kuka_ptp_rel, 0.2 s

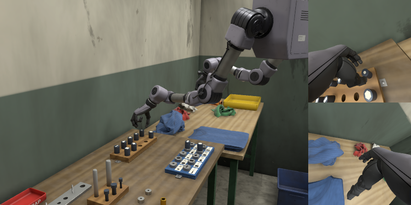R joints 31 -10 76 163 78 -167, 623 -92 207, -13 -1 -99, 97 -19 -12, 96, tips 15 -12 123, 26 105 124, 5 106 125, -16 106 122, -40 102 103. L joints 19 8 63 -21 -57 53, 564 416 92, 0 0 -100, -70 -72 0, 42, tips 15 -18 124, 23 -75 125, 5 -76 125, -11 -40 66, -27 -38 59. Torso joints 678. Base. Camera -702 1149 585, 82 -53 -24, -54 -84 0

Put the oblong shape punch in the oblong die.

L: PTP_REL {A1 0.56, A2 -0.24, A3 -3.67, A4 -1.05, A5 2.89, A6 1.42}
L: GRIP(35.5)
L: SET_thumb({thumb_x 0.0, thumb_y -4.5, thumb_z 0.0})
L: SET_index({index_x -0.4, index_y 4.0, index_z 0.0})
L: SET_middle({middle_x 0.0, middle_y 4.4, middle_z 0.0})
